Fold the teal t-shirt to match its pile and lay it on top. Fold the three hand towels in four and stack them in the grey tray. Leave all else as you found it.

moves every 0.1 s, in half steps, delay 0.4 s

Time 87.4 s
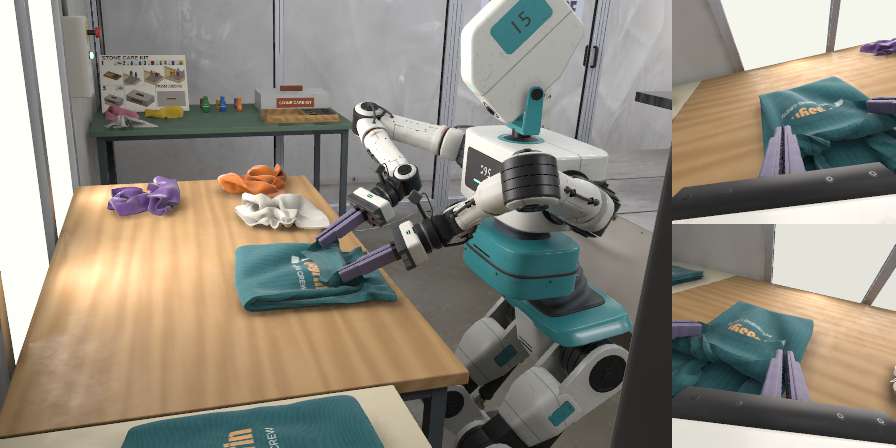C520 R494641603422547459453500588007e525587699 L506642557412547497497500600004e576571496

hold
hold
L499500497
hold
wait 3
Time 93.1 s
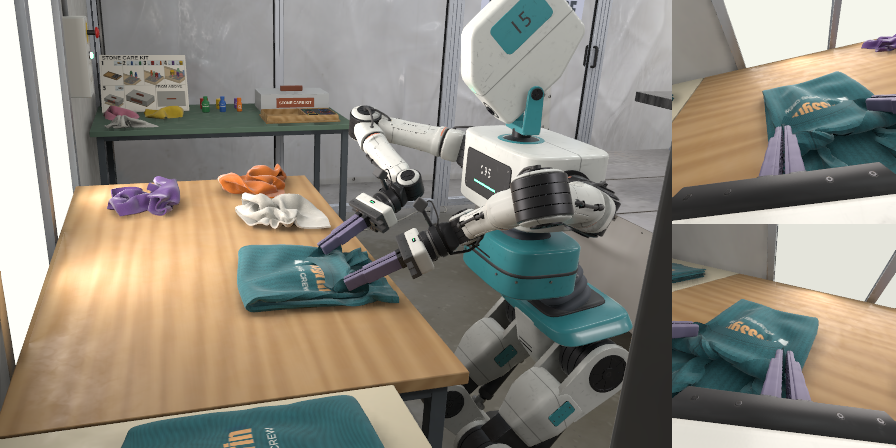C520 R495643599422547459453500588007e523588694 L509643552412547497497500600004e581576489

hold
hold
R500500500500500500512 L500500500500500500512
hold
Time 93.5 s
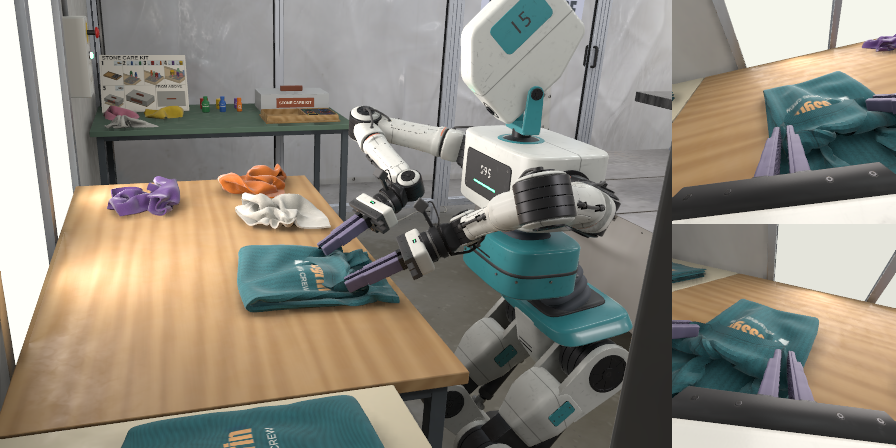C520 R495643599422547459453500588012e523588694 L509643552412547497497500600012e582576489

hold
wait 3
R500500500500500500512 L500500500500500500512
hold
hold
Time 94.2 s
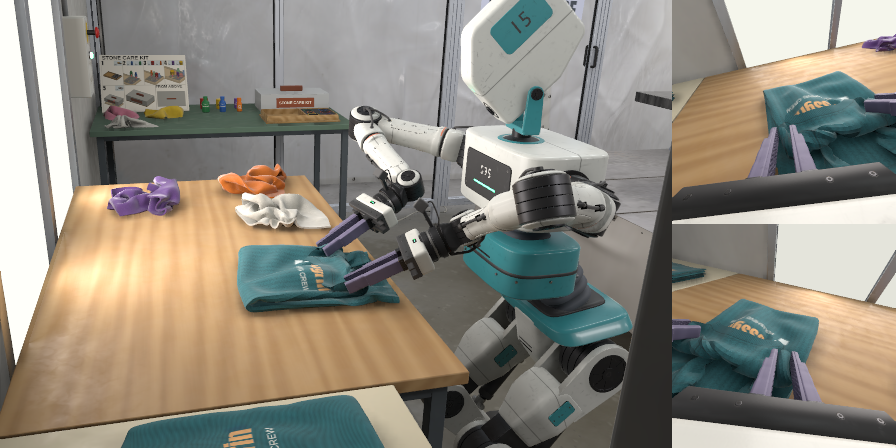C520 R495643599422547459453500588024e523588694 L509643552412547497497500600024e582576489

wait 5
R500498500
R500492500e500488500 L500492500e499492502
R500478500e500474500 L500478500e499478502
R501464498e500464500 L500464500e500464500
R500454500e502456501 L500454500e503458499
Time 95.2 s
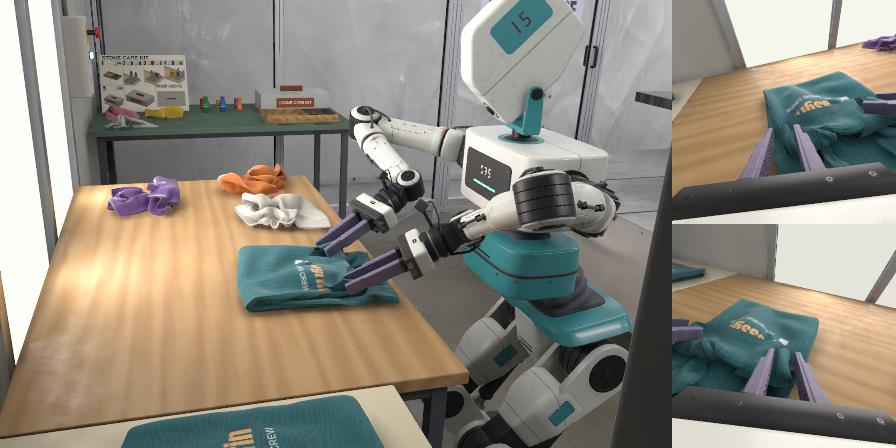C520 R495643599422547459453500588036e523588694 L509643552412547497497500600036e582576489

R500450500e502452504 L500448500e506454499
R500458500e502458501 L500456500e503458499
R500464500e500464500 L500464500e500464500
R498466499e500466500 L500468500e497466501
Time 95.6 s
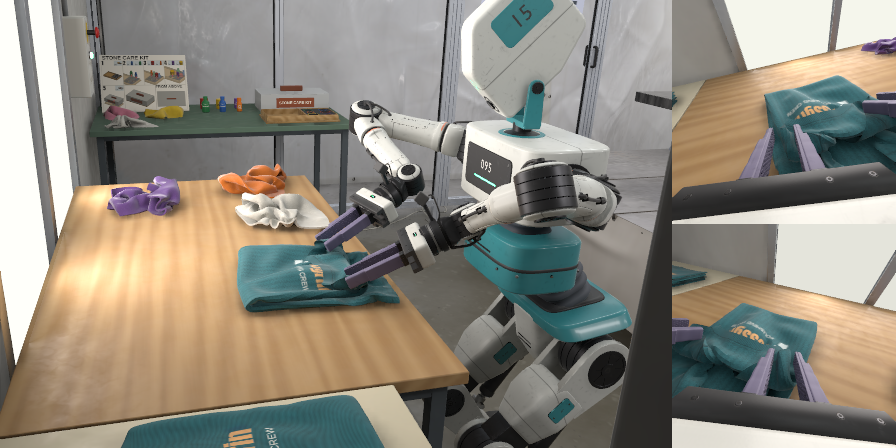C520 R495638599422547459453500588036e523583694 L509639552412547497497500600036e582572489

R500464500e500464500 L500464500e497464501
R500460500e500460500 L500460500e500460500
R500460500e500460500 L500460500e500460500
R500460500e500462500 L500462500e500462500
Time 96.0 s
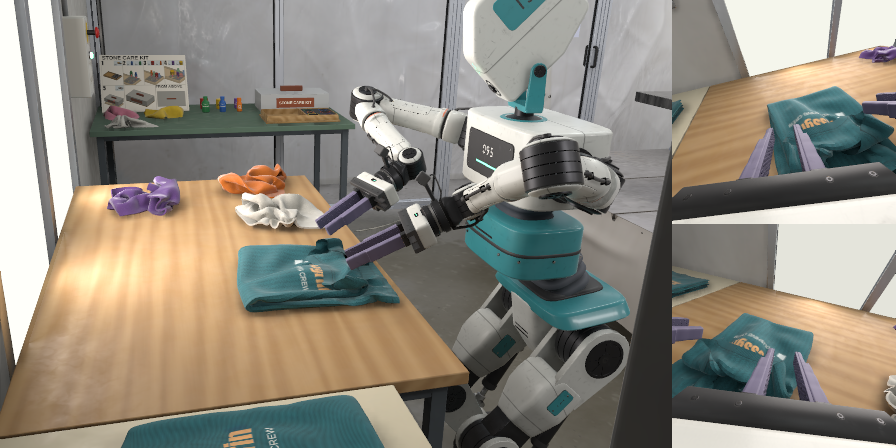C520 R495628599422547459453500588036e523572694 L509628552412547497497500600036e582560489

R500464500e500462500 L500464500e498464499
R500464500e500462500 L500462500e498462499
R500466500e498464499 L500466500e496462502
R500476500e498472499 L500478500e493472503
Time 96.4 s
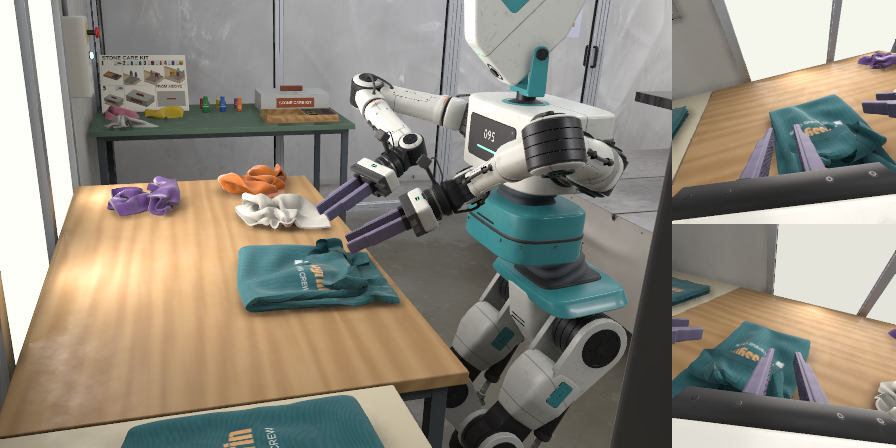C520 R495620599422547459453500588036e523565694 L509620552412547497497500600036e582554489

L500492500
hold
hold
hold
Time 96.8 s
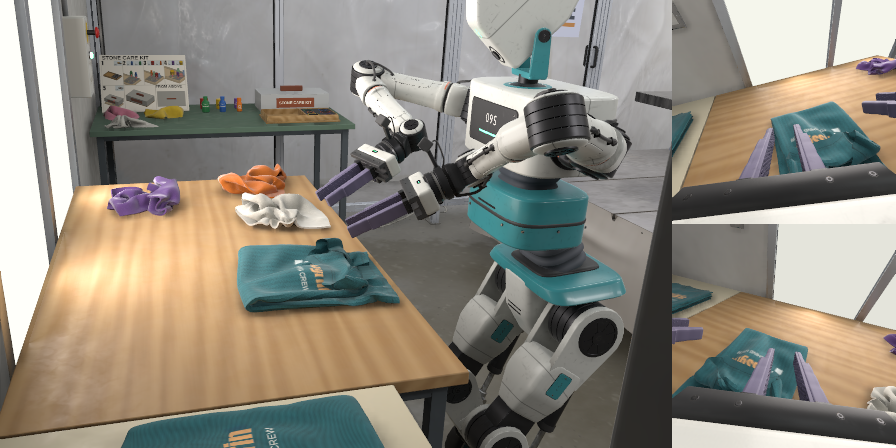C520 R495611599422547459453500588036e523555694 L509611552412547497497500600036e582544489

hold
B501500500
B510500500
B525500500
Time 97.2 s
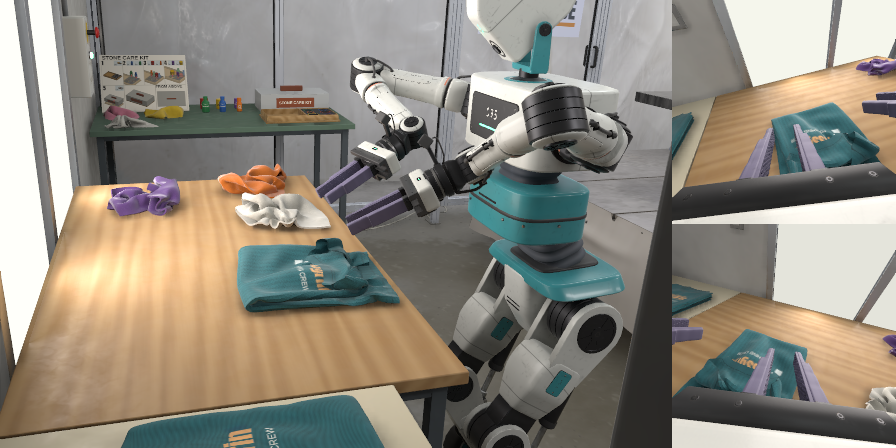C520 R495611599422547459453500588036e523555694 L509611552412547497497500600036e581544489

B540500499
B549500499
B551500500
B545500500
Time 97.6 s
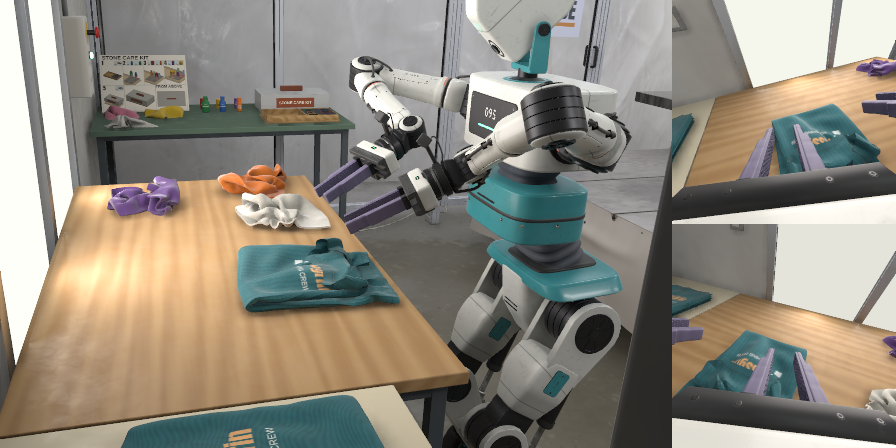C520 R491610598422547459453500588036e518555692 L505610551412546497497500600036e577544488

B533500500
B517500500
hold
hold
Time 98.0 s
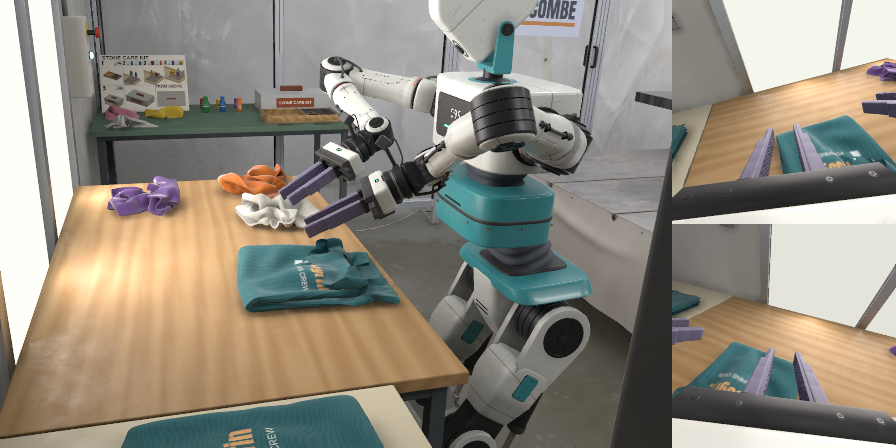C520 R470611592422547459453500588036e498555687 L483611546412547497497500600036e556544483

hold
hold
hold
hold
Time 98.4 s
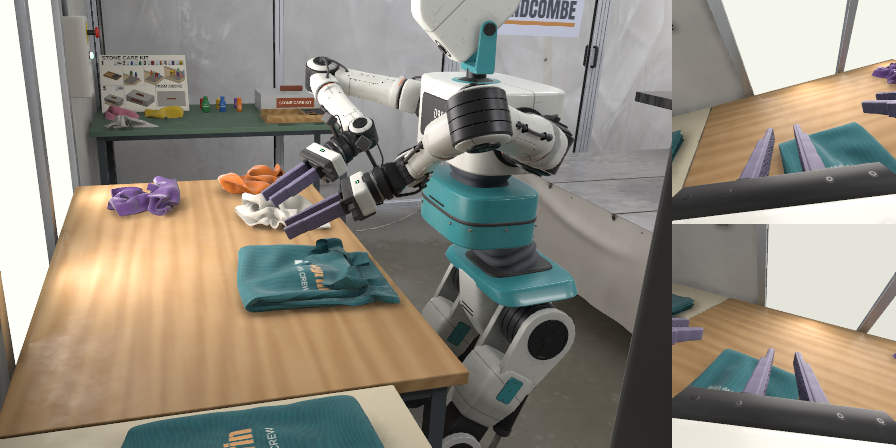C520 R466611591422547459453500588036e494555686 L479611545412547497497500600036e552544482

R499500502505500496500 L498500499502498494500
R495502504509502489504 L495502497504494486504
R494502506515502484500 L492502497507490478500
R493504507520500480507 L492504497510486473507
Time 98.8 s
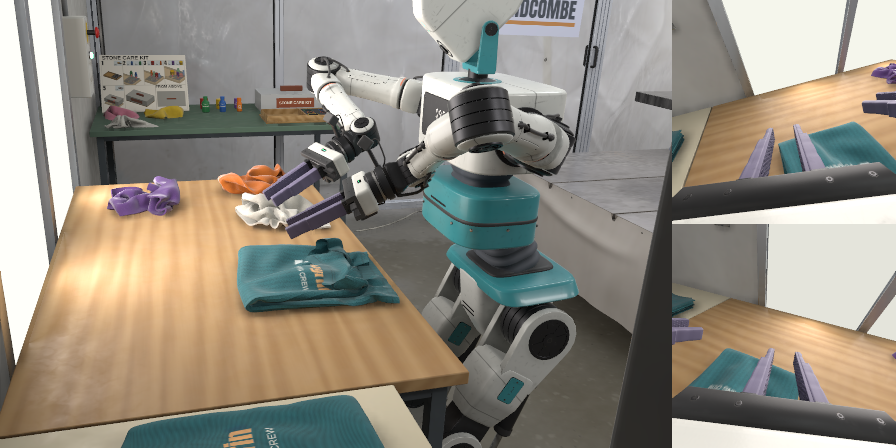C520 R466611592422547459453500588036e494555686 L479611545412547497497500600036e552544482

R492504509521500478500 L492504497513484473500e499468516
R493506507521500478500 L492504497513484473500
R494506506521498478500 L492506497513482473500
R491506506520496477505 L492508495513482473505
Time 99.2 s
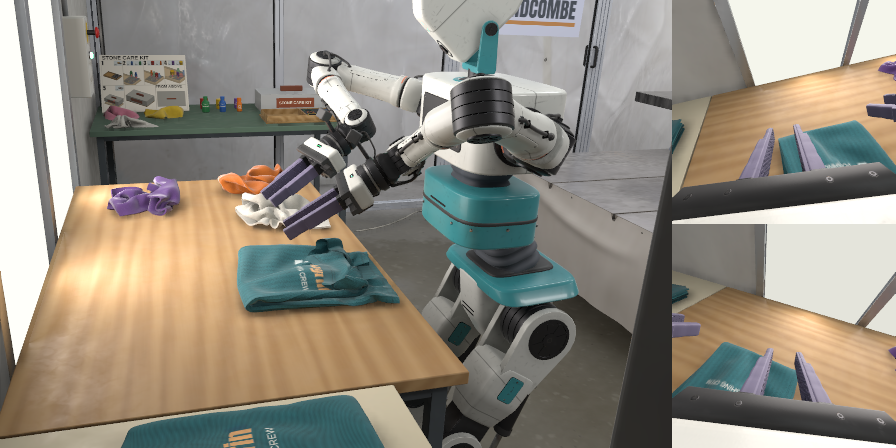C520 R465611593427560466454495589043e495550686 L478612544420560494489496599043e552539484

R491508506519496479500e503478488 L492510495514482475500
R492510505519494479500e501480484 L492510497515480477500
R493512503519492479500 L493510496514478475500
R492510505518492480504 L492510495513478477504
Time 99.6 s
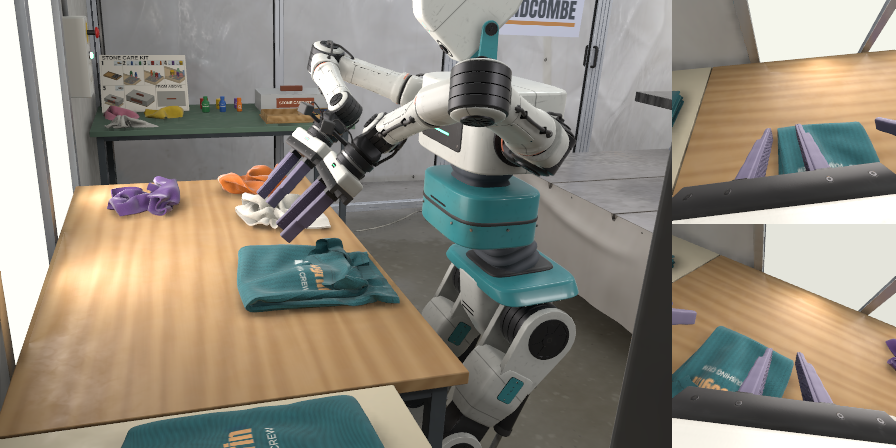C520 R463612594437574474452489587048e495545684 L476613544433574491476490597048e552535486

R492512505516490479500 L492512497514478478500
R493512503515488481500 L493512496514478478500
R493514503515486481500 L492514495513476480500
R492514502515484481503 L491514496512474482503
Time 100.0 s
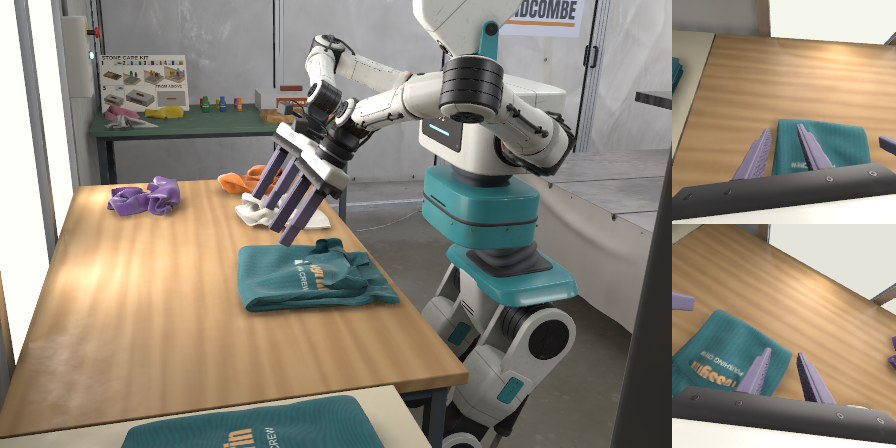C520 R461615595453587484445485582052e495541679 L474615543451587491457486589052e548535490

R493514500512484482500 L492514497510474480500
R494514501511482483500 L492514497510474480500e478510519
R495516504511480483500 L494516498512474482500e481508518
R497518505511478483500 L496516499511474483500e479514517
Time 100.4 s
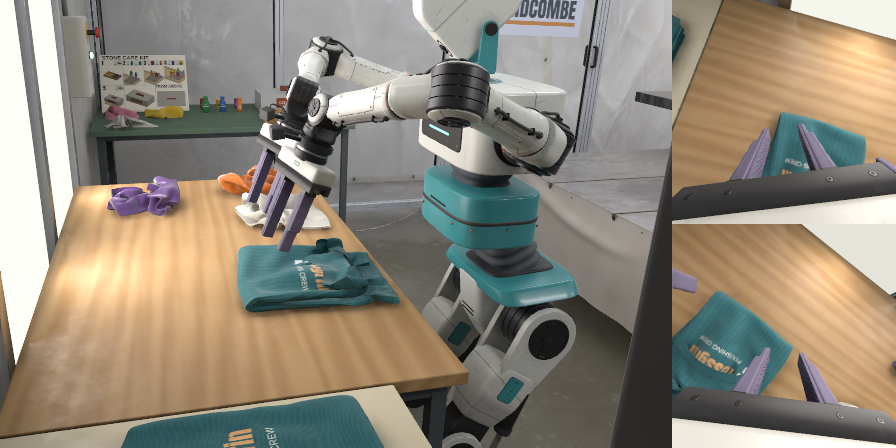C520 R459618596468594490434485574055e494543675 L472618542467594493439485578055e544537492

R497516505511476483500 L493516503508472484500e478516519
R497516505508474484500 L493518503508472484500e476516522
R495518504507472486500 L492518505507470486500
R495518504507470486500 L492518505504470486500
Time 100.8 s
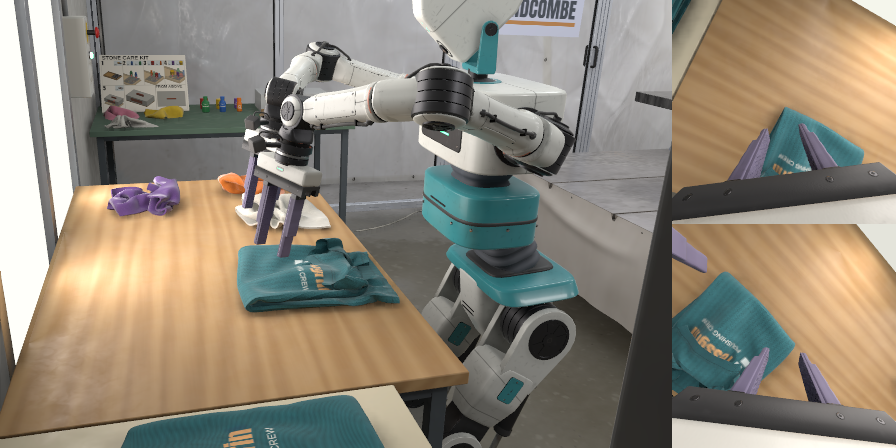C520 R458621596482598495422489562055e492546671 L471621541482598496423489563055e539540496

R493518500504470486500 L491518503504470486500
R490522501503470488500 L489520502504470486500
R491522499503468488500 L488522504503468488500
R492522497502468489500 L488524504502468489500
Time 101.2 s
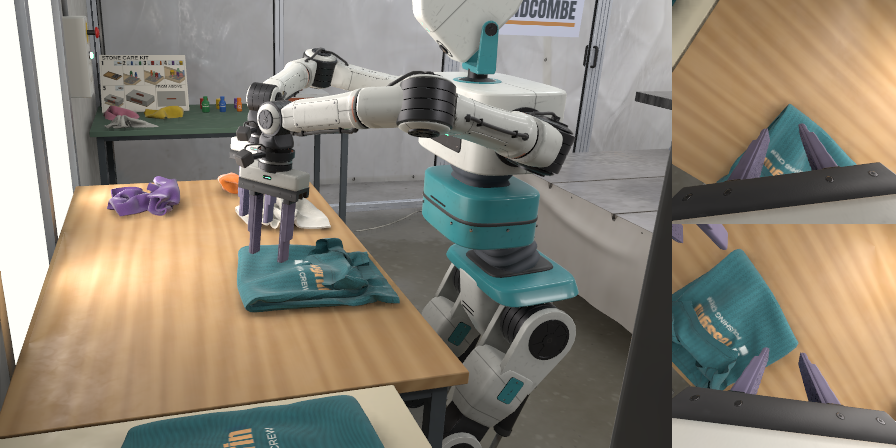C520 R458625597495600499410496544055e490550667 L469625542495600498410496544055e534544502

R491524496502468489500 L486524503501468491500
R489524495501466491500 L486524503501468491500
R490524493498466492500 L486524503498468492500
R491526492498468492500 L484524502498466492500
